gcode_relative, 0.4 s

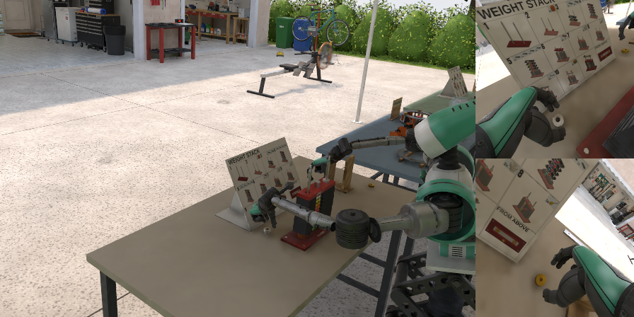R 580 -334 70, 0 0 -100, 97 -24 0, 50, tips 15 14 124, 24 79 125, 6 80 126, -10 40 66, -22 39 60. L 645 129 59, -23 -34 -91, -84 54 1, 40, tips 15 -19 125, 24 -75 126, 6 -75 125, -10 -41 66, -21 -39 59. Base. Camera 176 1552 907, 37 -85 -37, -91 -42 5

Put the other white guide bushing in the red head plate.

T1 G91 G1 X0.0 Y0.0 Z0.0 A0.0 B0.0 C0.0 S50.0
T2 G91 G1 X6.5 Y-3.2 Z-29.0 A-0.1 B-0.2 C-0.1 S40.9
